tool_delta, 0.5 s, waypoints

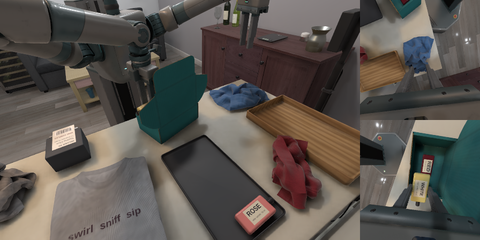R -147 386 584, -1 100 -1, 70 0 -71, 52. L 262 244 794, 0 100 0, -33 0 94, 40. Base. Camera 504, -5 62 78, 100 7 0

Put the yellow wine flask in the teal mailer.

R570511500500501498494 L500501500500500500500 B500500500
